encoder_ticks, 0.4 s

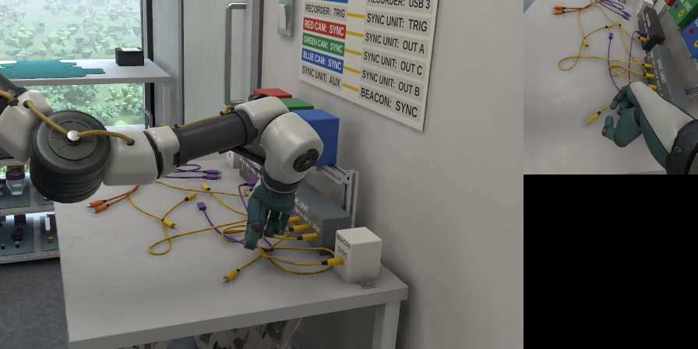R joints 23 49 71 74 -92 -46, 413 -496 50, -30 7 -95, 75 64 -19, 6, tips 18 32 106, 18 62 108, 6 44 74, -10 40 66, -21 39 59. Torso joints 359. Base. Camera -299 -1112 494, 73 61 -31, 65 -76 3
2311,2609,2854,2888,999,1519,6,18,32,106,18,62,108,6,44,74,-10,40,66,-21,39,59,359,0,0,2048

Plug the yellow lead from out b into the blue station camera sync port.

2428,2551,2679,2847,863,1104,6,18,32,106,18,63,108,6,44,73,-10,40,66,-21,39,59,359,0,0,2048
